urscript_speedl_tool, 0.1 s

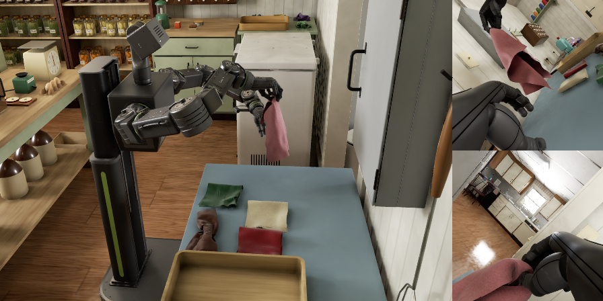R 153 568 1431, 46 88 7, 87 -47 13, 0, tips 14 36 102, 20 48 104, 5 47 104, -9 36 47, -18 35 43. L 132 789 1621, 18 82 -54, -27 57 77, 40, tips 13 -13 105, 20 -65 105, 5 -66 106, -8 -34 56, -18 -33 50. Base. Camera 1675, -1 47 88, 100 3 0

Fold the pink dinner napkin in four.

speedl(in_tool([-0.002, 0.005, -0.003, 0.00, 0.00, 0.00]), a=5) # right
rq_move(253) # right
set_thumb([0.000, 0.000, 0.000]) # right
set_index([0.000, 0.000, 0.000]) # right
set_middle([0.000, 0.000, 0.000]) # right
set_ring([0.000, 0.000, 0.000]) # right
set_little([0.000, 0.000, 0.000]) # right
speedl(in_tool([0.000, 0.000, 0.000, 0.00, 0.00, 0.00]), a=5) # left
rq_move(129) # left
set_thumb([0.000, 0.000, 0.000]) # left
set_index([0.000, 0.000, 0.000]) # left
set_middle([0.000, 0.000, 0.000]) # left
set_ring([0.000, 0.000, 0.000]) # left
set_little([0.000, 0.000, 0.000]) # left
set_base([0.000, 0.000, 0.00])
